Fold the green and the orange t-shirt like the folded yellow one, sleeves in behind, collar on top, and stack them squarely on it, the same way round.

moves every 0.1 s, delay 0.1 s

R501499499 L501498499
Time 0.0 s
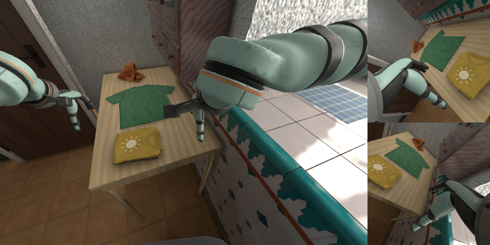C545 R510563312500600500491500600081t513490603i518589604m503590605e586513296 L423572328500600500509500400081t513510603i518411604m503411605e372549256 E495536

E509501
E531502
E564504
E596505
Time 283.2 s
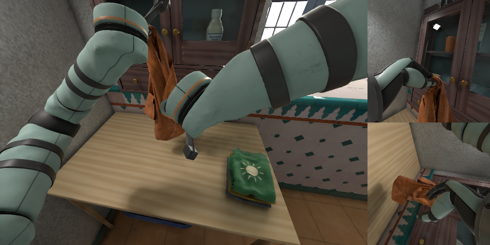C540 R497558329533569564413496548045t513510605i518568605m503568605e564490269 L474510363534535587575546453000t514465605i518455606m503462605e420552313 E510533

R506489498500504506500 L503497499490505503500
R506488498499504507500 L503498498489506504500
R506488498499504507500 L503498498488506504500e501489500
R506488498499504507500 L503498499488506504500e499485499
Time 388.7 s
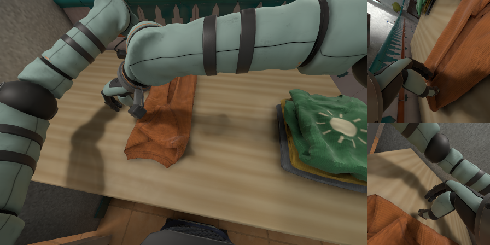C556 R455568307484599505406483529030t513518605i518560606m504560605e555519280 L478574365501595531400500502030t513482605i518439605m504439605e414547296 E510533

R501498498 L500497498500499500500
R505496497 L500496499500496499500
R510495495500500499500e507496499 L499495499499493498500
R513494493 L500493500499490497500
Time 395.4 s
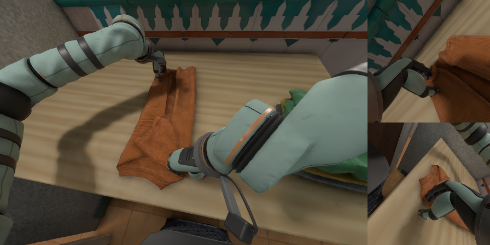C556 R497580268510599497406510532031t513518605i518561605m504561605e583505269 L472581360500600502476502403030t513482604i518439605m503439605e406542293 E510533

R500499495
L500500497
Li500499500
hold
R500498499t500497500i500502500m500503500 L500499499t500504500i500496501m500496500
R500490503500502501500t500494500i500506500m500507500 L500497499t500508500i500494501m500492500
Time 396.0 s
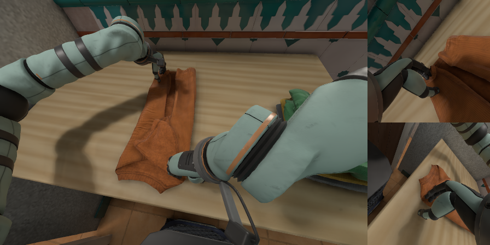C556 R497580267510599497406510532031t513518605i518561606m504561605e582504269 L472581359500600502476502403031t513483604i518440605m503439605e405542292 E510533

R501481508501505502500i500507500m500508500 L500494499t500508500m500491500
R501480512501506503500i500504500m500504500 L500492499t500507500m500492500
R501483515501507503500 L501491499t500501500m500497500
R502487520500509502500m500499500 L501490499t500498500m500501500
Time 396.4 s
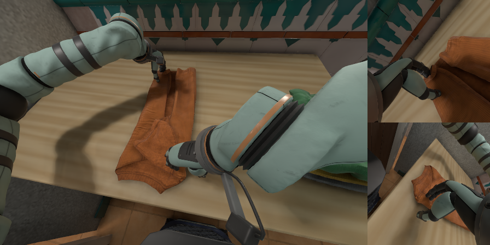C556 R497574270507600497408508538042t513513605i518567606m504568605e584502266 L472579358500600502476502403045t512490604i518434606m503431605e405541292 E510533

R502490523500510502500 L501491500m500503500
R502491527500511502500m500499500 L500492500
R503492530500512502500 L500493500
R503492534500512503500 L500493500499501499500
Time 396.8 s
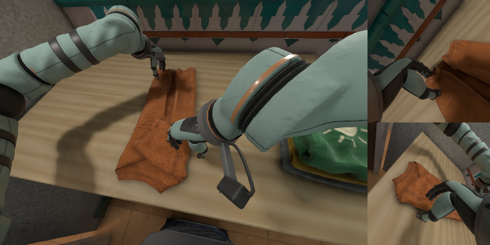C556 R498570280503600496414505551043t513512604i518567606m504567605e586501264 L472576359500600502476502403043t513488604i518434606m503432605e405540292 E510533

R503492537500512503500 L501494501498501498500
R503493540500513502500 L500494502498502498500
R503494541500513502500e494504506 L500495502498502498500
R503495542500513503500e492505507 L500495502499501498500
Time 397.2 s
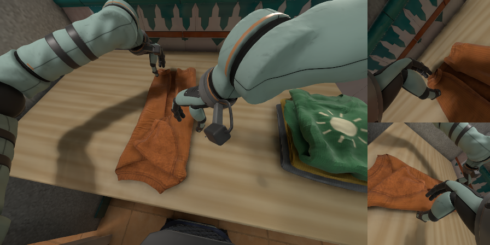C556 R499567297499600494425503566042t513512604i518567606m504567605e586503266 L472574360503600499474500404042t513488604i518434606m503433605e405539293 E510533

R503496542500514503500 L501495502499502498500e503498502
R503497542500514503500 L501495502498502498500
R502497541500513503500 L500495502498501498500
R502498539500513502500 L500496502498501498500
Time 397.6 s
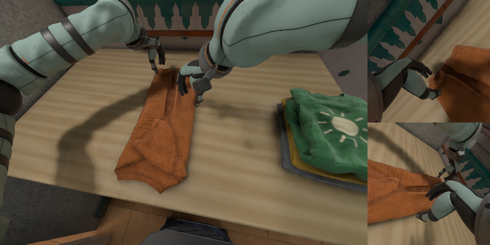C557 R500565316493600493440501580042t513512604i518567606m504567605e582504268 L472572361506600496471498404042t513488604i518434606m503433605e406537292 E510533

R502499537500514502500 L500497502498502498500
R501500536500514502500 L501497502498502498500
R500501534499514501500 L501497502499502498500
R500503533499513501500e476511512 L501497502499502498500
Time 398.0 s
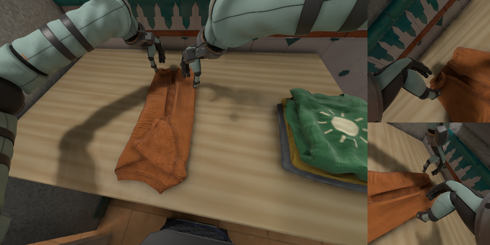C557 R500565333489599494458501591042t513512604i518567606m504567605e576508273 L472571362509599493469496405042t513488604i518434606m503433605e407538293 E510533

R499503532499512501500e475513511 L501497502498501498500
R499504530499512501500e476514509 L502497501498501498500
R500505528500512502500 L501498501
R500505527500511501500 L501498501499501499500
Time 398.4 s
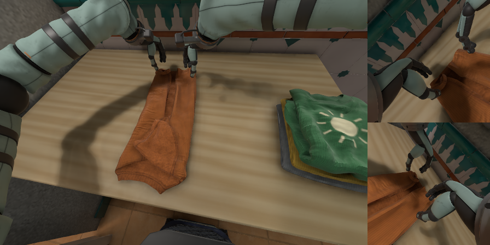C556 R500567346487599493473504596042t513512604i518567606m504567605e566512277 L473571363511599491467495406042t513488604i518434606m503433605e408538294 E510533

R499505525499510501500 L502498501499502499500
R498504522500509501500 L502498501499501499500
R499504518500508501500 L501498500499501499500
R500502509 L501498499
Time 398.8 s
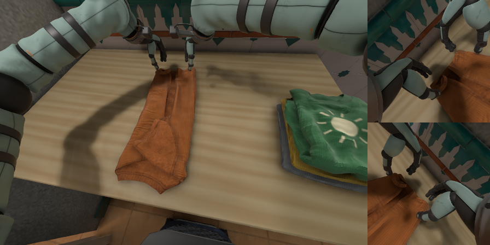C556 R500570359483598493491505599042t513512604i518567606m504567605e556519280 L473571364513598488465493407042t513488604i518434606m503433605e409539294 E510533

L501498499
hold
hold
hold
